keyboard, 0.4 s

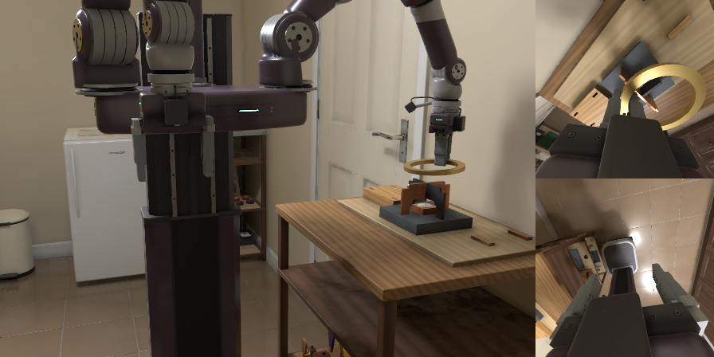R -148 175 809, 0 100 0, -95 0 -32, 94. L 444 256 1304, 0 100 0, -58 0 -82, 17. Base. Camera 426, 0 23 97, 100 0 0

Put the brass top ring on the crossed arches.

R> w1 L> a6 f23 w24 x17
